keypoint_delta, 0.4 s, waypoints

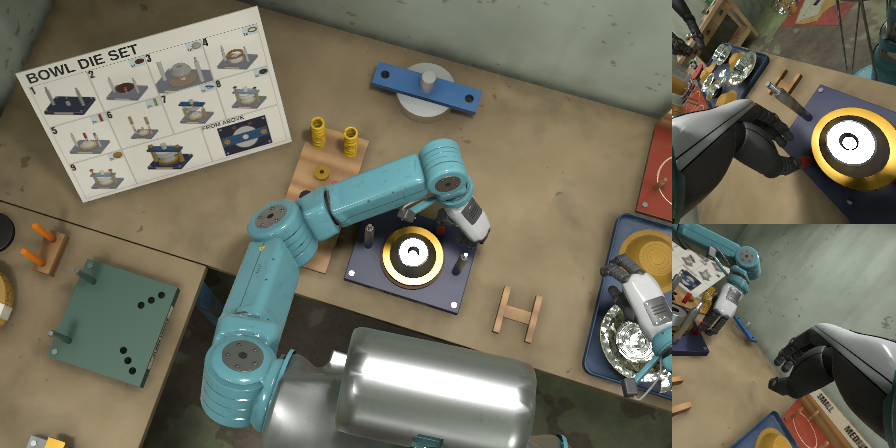R 434 1296 274, -17 86 48, -25 -51 83, 19, tips 15 30 125, 23 64 125, 6 64 125. L 195 1411 395, -19 97 13, -82 -23 53, 26, tips 15 -24 125, 24 -66 125, 6 -66 125. Base. Camera 1489, -1 96 28, 100 1 0

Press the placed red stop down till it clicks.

R500500502502502494499498502t501499499i500500500m500499500 L501516498509502492491497504t501495499i500500500m500500500 B500500500
